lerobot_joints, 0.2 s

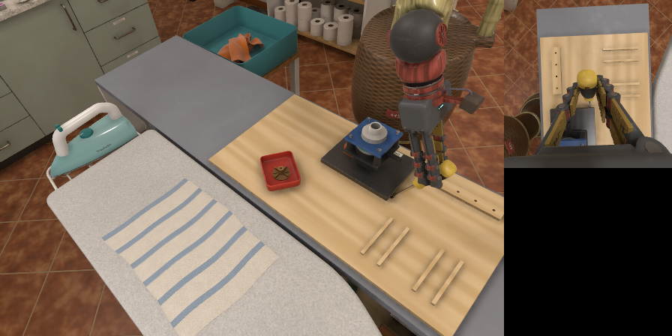R joints -2 12 29 88 28 46 93, 641 112 165, 13 34 -93, 94 -35 0, 32. Torso joints 243. Camera 1192 33 747, -56 -35 -75, -41 90 -12
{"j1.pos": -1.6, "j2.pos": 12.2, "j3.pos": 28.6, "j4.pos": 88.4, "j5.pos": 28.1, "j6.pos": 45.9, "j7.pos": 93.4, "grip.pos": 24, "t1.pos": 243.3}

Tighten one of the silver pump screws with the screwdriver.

{"j1.pos": -3.4, "j2.pos": 13.1, "j3.pos": 25.2, "j4.pos": 87.8, "j5.pos": 10.8, "j6.pos": 50.7, "j7.pos": 107.6, "grip.pos": 21, "t1.pos": 243.1}
